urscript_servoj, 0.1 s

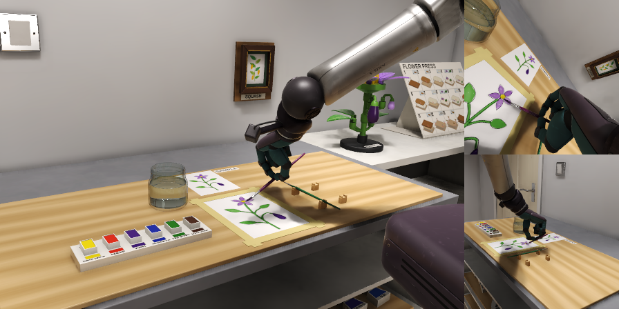R joints 17 55 61 112 68 -56 -99, 530 191 46, 11 -26 -96, 94 33 1, 0, tips 17 37 106, 19 53 109, 7 44 65, -10 42 58, -21 40 53. Torso joints 697. Base. Camera -306 469 359, 94 -20 -28, -19 -98 4
servoj([0.2979, 0.9658, 1.0657, 1.9472, 1.1828, -0.9772, -1.7256])
rq_move(255)
set_thumb([0.017, 0.037, 0.106])
set_index([0.019, 0.053, 0.109])
set_middle([0.007, 0.044, 0.065])
set_ring([-0.010, 0.042, 0.058])
set_little([-0.021, 0.040, 0.053])
set_torso([0.697])
set_base([0.000, 0.000, 0.0000])

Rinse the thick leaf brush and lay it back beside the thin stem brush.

servoj([0.3176, 0.9585, 1.0641, 1.9576, 1.1780, -0.9645, -1.7289])
rq_move(254)
set_thumb([0.018, 0.040, 0.105])
set_index([0.020, 0.049, 0.106])
set_middle([0.006, 0.044, 0.065])
set_ring([-0.011, 0.043, 0.057])
set_little([-0.020, 0.040, 0.054])
set_base([0.000, 0.000, 0.0001])
